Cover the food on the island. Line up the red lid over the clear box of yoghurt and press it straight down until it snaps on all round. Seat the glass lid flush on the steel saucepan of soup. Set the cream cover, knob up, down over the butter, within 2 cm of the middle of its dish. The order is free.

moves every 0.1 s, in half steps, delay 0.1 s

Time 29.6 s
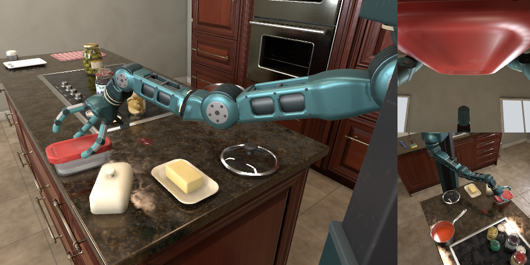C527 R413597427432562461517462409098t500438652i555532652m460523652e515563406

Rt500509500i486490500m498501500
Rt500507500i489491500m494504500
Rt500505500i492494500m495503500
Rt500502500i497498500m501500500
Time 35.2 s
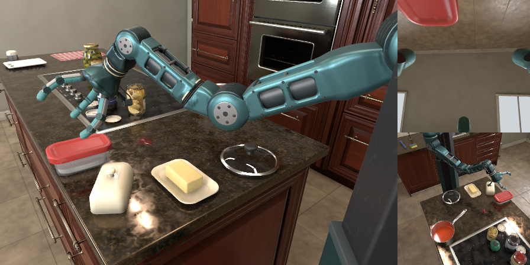C527 R421572413432562461518463409127t500428652i562536652m438536652e518560399

R500460500e502456499
R501470502e502464499
Re502482499
hold
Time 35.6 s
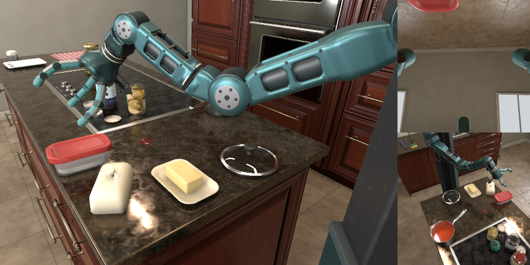C527 R421565413432562461518463409127t500428652i562536652m438536652e519551399

R500500500
hold
hold
R504498496505498493500t500501500i497498500m503498500
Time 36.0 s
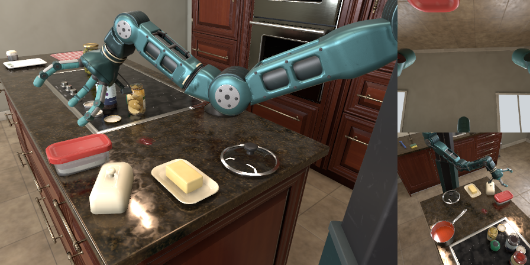C527 R421565413432562461518462409127t500428652i562536652m438536652e519551399

R510502493510498484500t500507500i492496500m507496500
R520508486515496477500t500511500i489494500m511494500
R527514478520494472500t500510500i489494500m511494500
R534516474521492470500t500507500i489494500m511494500
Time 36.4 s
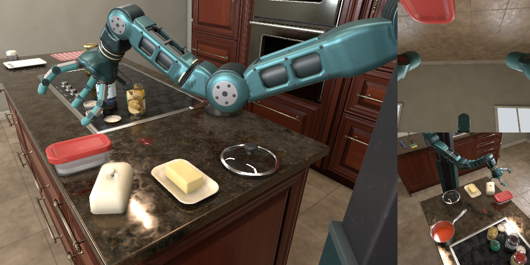C527 R424566411441573465516468407108t500436652i554531652m446531652e517548397

R539520471520492468500t500505500i489494500m511494500
R542524472522492467500t500505500i489494500m511494500
R543524470522492469500t500507500i489494500m510494500
R543528470522492469500t500509500i490494500m510494500
